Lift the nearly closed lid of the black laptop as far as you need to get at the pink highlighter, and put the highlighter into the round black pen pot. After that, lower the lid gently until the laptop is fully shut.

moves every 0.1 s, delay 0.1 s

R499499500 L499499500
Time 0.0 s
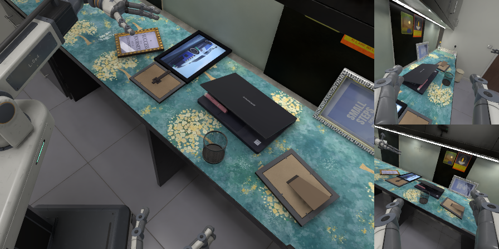C555 R498640291546521586586468461126t500425646i512574647m488574647e447630249 L467641455586519453456483412126t500575645i512426647m488426647e406632461

hold
hold
R500499499
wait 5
L500499499t500499500i500501500m500501500
L504499497502500501500t500491500i500509500m500509500
L508500493504500502500t500488500i500512500m500512500
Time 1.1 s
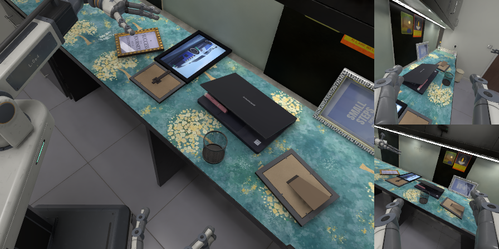C555 R498640291546521586586468461126t500425646i512574647m488574647e447630249 L467641455586519453456483412126t500575645i512426647m488426647e406632461

L515501489508501504500t500489500i500511500m500511500
L521504485511501506500t500492500i500511500m500511500
L527507481514501509500t500494500i500511500m500511500
L530510478516501510500t500494500i500511500m500511500
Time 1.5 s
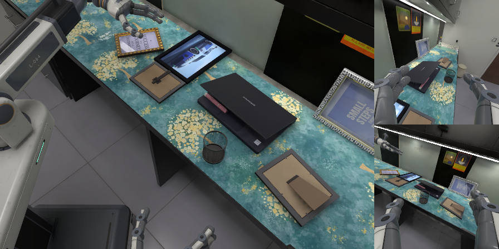C555 R498640291546521586586468461126t500425646i512574647m488574647e447630249 L473642451584528454455489411103t500561646i512441647m488441647e411629457

L532512477518501510500t500494500i500511500m500511500
L531514477518501510500t500493499i500511495m500511495
L530517477518501510500t500492499i500511491m500511491
L530518477518501510500t500492499i500506493m500506493
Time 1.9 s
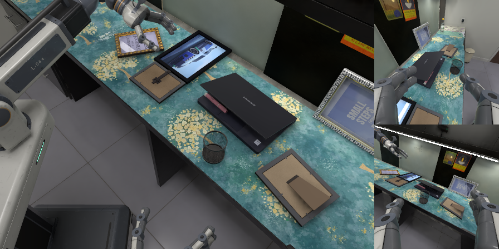C555 R498640291546521586586468461126t500425646i512574647m488574647e447630249 L485648443578549462454504411081t500553646i512455646m488455646e423623446

L530519478518501510500t500491496i500504494m500504494
L529520478518501511500t500491492
L528522479518501511500t500492493i500501500m500501500
L528523479518501510500t500494500i500505498m500505498
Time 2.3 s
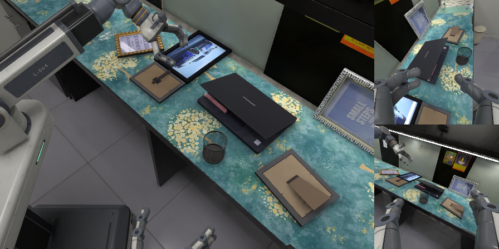C555 R498640290547521586586468461126t500425646i512574647m488574647e447630249 L497657434569568475451519415061t500542641i512464637m488464637e437621433

L527524480518501510500t500501501i500500499m500500499
L527526481517501510500t500499497i500499500m500499500
L526527483517501510500t500495497i500502499m500502499
L526528484518501510500t500500497i500499500m500499500
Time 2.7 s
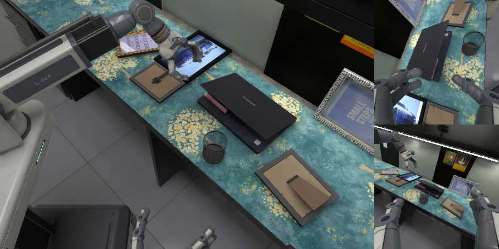C555 R498640290547521586586468461126t500425646i512574647m488574647e447630249 L508667427558581493446532422056t500538639i512465636m488465636e452623419

L525530485518501510500t500501498
L524531487518501510500
L522533490517501510500
L521534493516501509500
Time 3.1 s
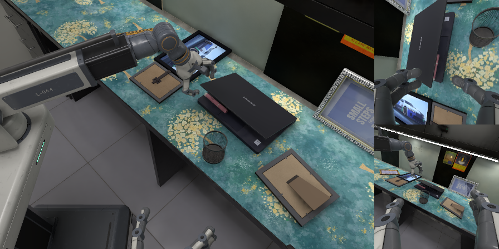C555 R498640290547521586586469461126t500425646i512574647m488574647e447630249 L518680422546588513440542432055t500537635i512464636m488464636e467629405

L518533496513501508500
L515530498510501506500
L510523500
L506516501503500501500
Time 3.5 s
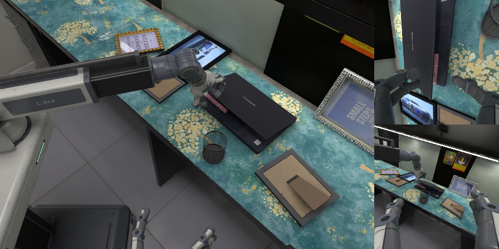C555 R498640290546521586586469461126t500425646i512574647m488574647e447630249 L526693420537589529434546441056t500537635i512464636m488464636e480640397

L502507502
hold
L499499500
hold
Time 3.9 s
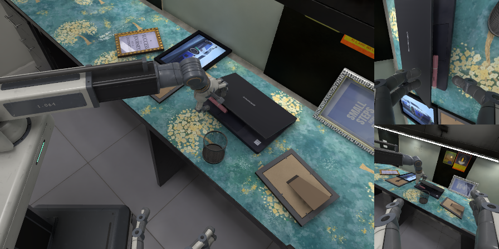C555 R498640290546521586586469461126t500425646i512574647m488574647e447630249 L528698421536588531433547443056t500537635i512464636m488464636e482644396

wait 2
L499498500
L498497500
hold
L499497500
hold
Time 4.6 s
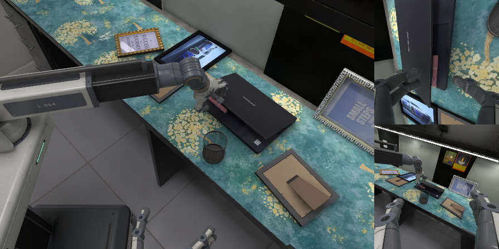C555 R498640290546521586586469461126t500425646i512574647m488574647e447630249 L528697421536588531433547443056t500537635i512464636m488464636e482643396

hold
hold
L501501504
L504503509
L508507516
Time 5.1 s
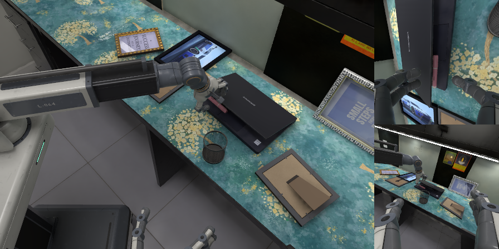C555 R498640290546521586586469461126t500425646i512574647m488574647e447630249 L528697421536588531433547443056t500537635i512464636m488464636e482643396

L512509520
L516509523
L518507524
L517501520
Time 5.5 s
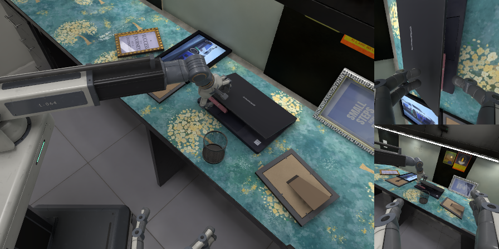C555 R498640290546521586586469461126t500425646i512574647m488574647e447630249 L533701428536588531433547443056t500537635i512464636m488464636e487646402

L515494515
L512483511501500499500
L511475510
L512466511501500498500
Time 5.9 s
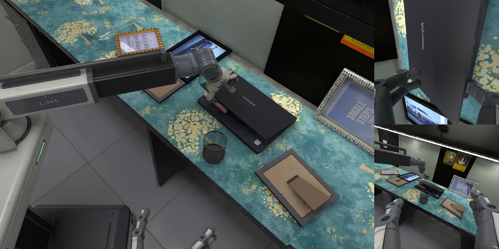C555 R498640290546521586586469461126t500425646i512574647m488574647e447630249 L539700435536588531433547443059t500540635i512464636m488464636e494646408

L514463513501500497500t500495499
L516463515502500497500t500494499
L517464516502500498500t500493499
L518467516502500498500t500493498
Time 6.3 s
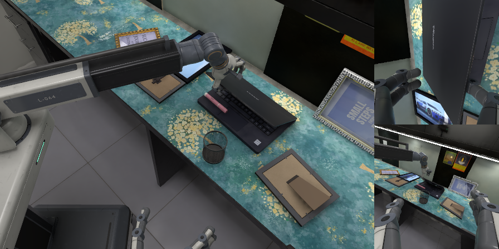C555 R498640290546521586586468461126t500425646i512574647m488574647e447630249 L545687440538587532434550444060t500541636i512464636m488464636e498636412

L516473514502500498500t500493498
L512480511t500493498
L508486507t500493498
L503491503
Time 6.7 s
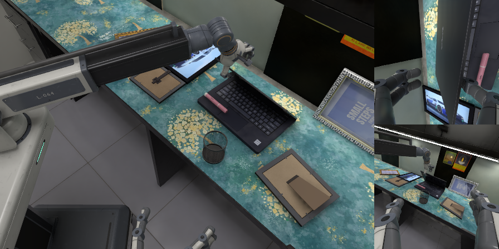C555 R498640291546521586586469461126t500425646i512574647m488574647e447630249 L551677445540585534435552445057t500538635i512464636m488464636e504628416

L500494501t500494498
hold
L499497500
hold
L497496498t500499500i500508494m500508494
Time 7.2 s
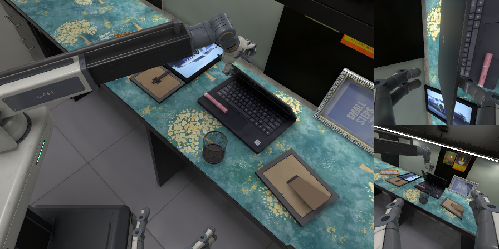C555 R498640290546521586586469461126t500425646i512574647m488574647e447630249 L552676446540585534435553445055t500536634i512464636m488464636e505627416

L493492494t500501500i500512494m500512494
L485490488499500501500t500501501i500511496m500511496
L477492481498500502500t500498499i500500499m500500499
L470499475496500505500t500488492i500502498m500502498
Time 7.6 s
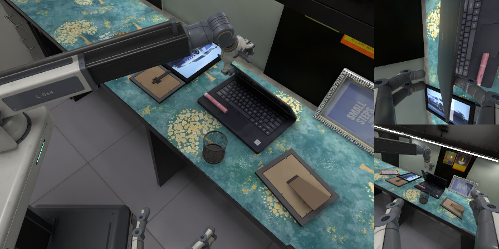C555 R498640290546521586586469461126t500425646i512574647m488574647e447630249 L550674444540585534435553445046t500537635i512474631m488474631e502625414

L466507470494500507500t500497495i500503500m500503500
L468519469492500509500t500492497
L475532471491500510500t500497499i500506499m500506499
L485543478491500510500t500490497i500510497m500510497
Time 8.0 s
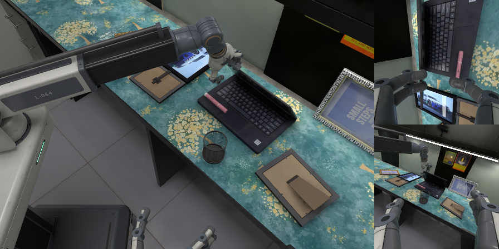C555 R498640290546521586586469461126t500425646i512574647m488574647e447630249 L537677433533590528431543441036t500530629i512477630m488477630e494625408

L495550485491500510500t500496500i500500501m500500501
L503551493492500509500t500497500i500501500m500501500
L508547498494500508500t500500502i500495502m500495502
L508537502496499506500
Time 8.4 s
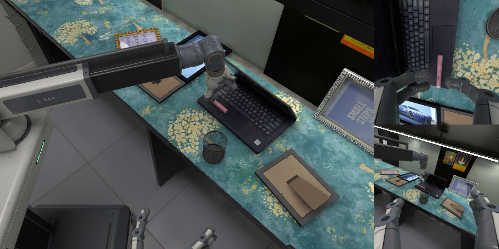C555 R498640290546521586586469461126t500425646i512574647m488574647e447630249 L534696426520596517427526437025t500523628i512481630m488481630e498638408

L506525503497500503500t500501501
L503513503498500501500i500499500m500499500
hold
hold
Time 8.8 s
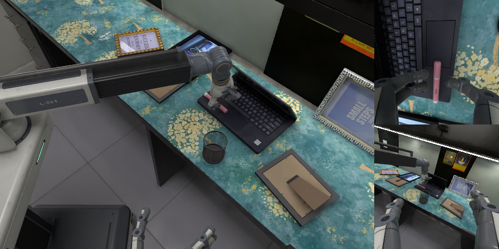C555 R498640290546521586586469461126t500425646i512574647m488574647e447630249 L537708426514598513426519436028t500523630i512478631m488478631e505647411

hold
L500503500
L501508501
L502516502
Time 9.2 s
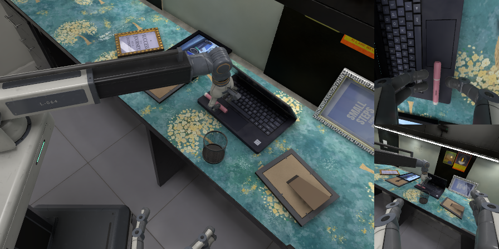C555 R498640290546521586586469461126t500425646i512574647m488574647e447630249 L537710427514598512426519436028t500523630i512478631m488478631e505648411

L502520503
L502522503
L501519503
L501513502
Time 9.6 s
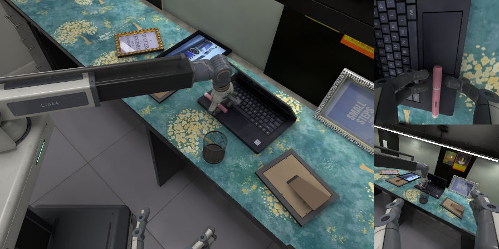C555 R498640290546521586586469461126t500425646i512574647m488574647e447630249 L538718428514598512426519436028t500523630i512478631m488478631e506655412

L500507501
hold
hold
Lt500497502i500504500m500504500
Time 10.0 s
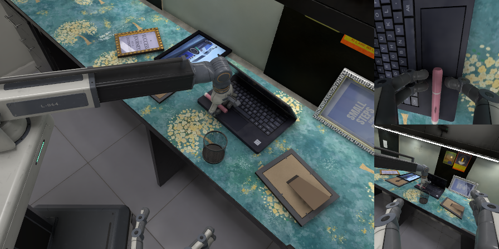C555 R498640290546521586586468461126t500425646i512574647m488574647e447630249 L539720428514598512426519436027t500522628i512478631m488478631e507657413

Lt500496501i500505500m500505500
Lt500496501i500505500m500505500
Lt500497501i500505500m500505500
Lt500497501i500505500m500505500
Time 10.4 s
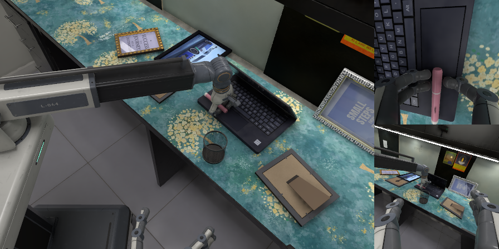C555 R498640290546521586586468461126t500425646i512574647m488574647e447630249 L539720428514598512425518436019t500519629i512483631m488483631e507657413

Lt500497501i500505500m500505500
Lt500497501i500505500m500505500
Lt500501500i500501499m500501499
Lt500499499i500502498m500502498
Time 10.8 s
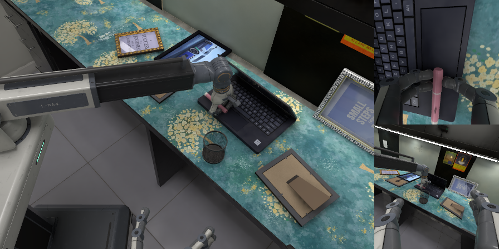C555 R498640290546521586586468461126t500425646i512574647m488574647e447630249 L539720428514598512426519436013t500517629i512487631m488487631e507658413

Lt500498499m500503498
L499502500
Lt500497500i500503499
Lm500503499
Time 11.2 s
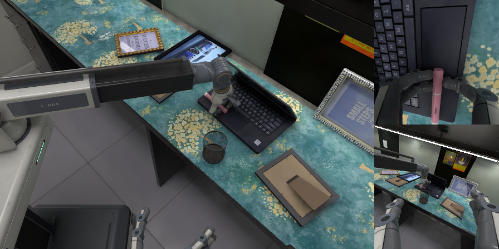C555 R498640290546521586586468461126t500425646i512574647m488574647e447630249 L539720428514598512426519436013t500517628i512487630m488487630e507658413

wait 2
L500499500
L499496500
L498488498499500499500
L497479496498500497500
L495471492496500495500
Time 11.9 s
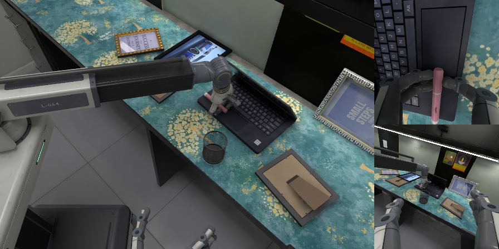C555 R498640290546521586587469461126t500425646i512574647m488574647e447630249 L539719428514598512426519436013t500517629i512487630m488487631e506656412

L494467489493500493500
L493465487490500490500
L492465485488500488500
L492467482486500487500
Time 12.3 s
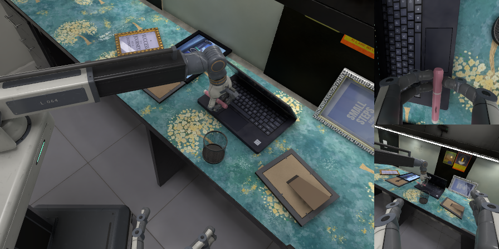C555 R498640290546521586587469461126t500425646i512574647m488574647e447630249 L537707424524597503427520434013t500517629i512487630m488487631e499647413

L494468480486500487500
L494470479486500486500
L494471478486500486500
L495472476485500486500
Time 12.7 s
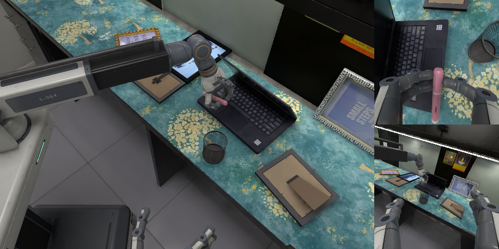C555 R498640290546521586586469461126t500425646i512574647m488574647e447630249 L535694415541590486431520430013t500517629i512487630m488487631e487640415

L495474474485500486500
L495476473486500486500
L495477472486500486500
L495479471485500487500
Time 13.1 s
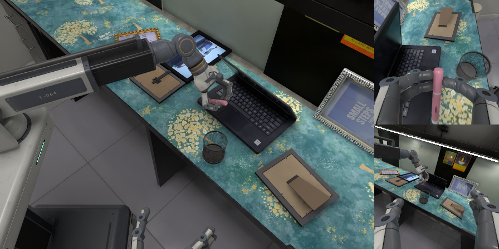C555 R498640290546521586587469461126t500425646i512574647m488574647e447630249 L534684405557576469435519426013t500517629i512487630m488487631e476638414

L495481470485500487500
L495483469486500486500
L495485468486500486500
L494488467486500486500
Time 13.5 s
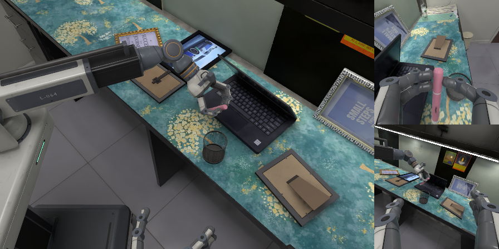C555 R498640290546521586586469461126t500425646i512574647m488574647e447630249 L532676392569557456438516423013t500517629i512487630m488487631e467641409

L494491466486500486500
L495494469487500488500
L496496474489500490500
L497498482493500493500
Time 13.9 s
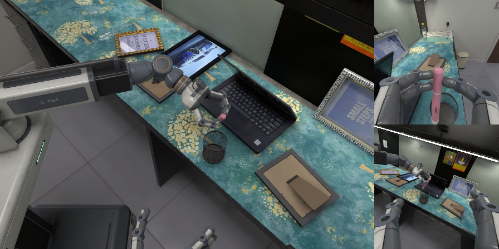C555 R498640290546521586586469461126t500425646i512574647m488574647e447630249 L531672380577537448441513420013t500517629i512487630m488487631e460649402

L497499488495500495500
L498499494
hold
L499498500500501499500
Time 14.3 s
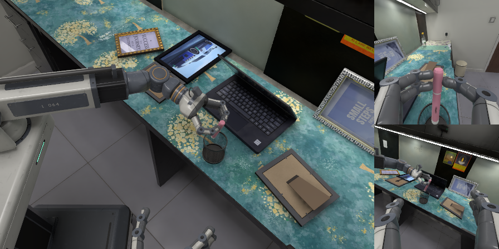C555 R498640290546521586586469461126t500425646i512574647m488574647e447630249 L530672373580525445442510419013t500517629i512487630m488487631e458654399

hold
Lt500496498m500504498
hold
L499502500
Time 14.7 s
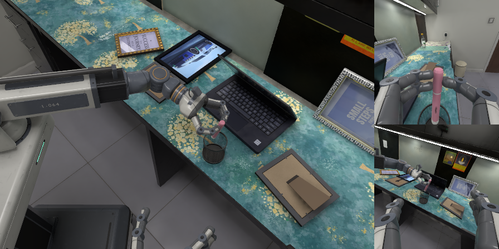C555 R498640290546521586586469461126t500425646i512574647m488574647e447630249 L530671373580524445441510420013t500517629i512487630m488487630e458654399

L498506500
L497513501
L496521501499500500500
L496528502
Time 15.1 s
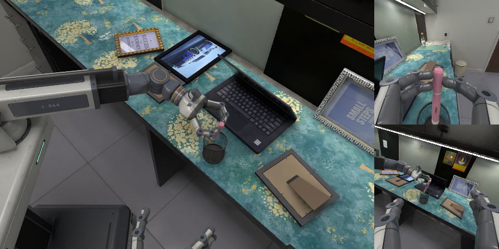C555 R498640290546521586586469461126t500425646i512574647m488574647e447630249 L530674373580524445441510420013t500517629i512487630m488487630e458656399

L495533503499500499500
L495533503
L495530502
L496525501500500500500
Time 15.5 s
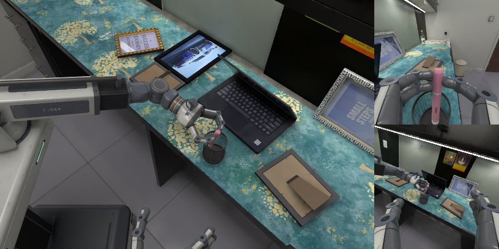C555 R498640290546521586586469461126t500425646i512574647m488574647e447630249 L528687374580522444441510420013t500517629i512487630m488487630e457667400

L497519501
L498513501
L498508501
L498504500
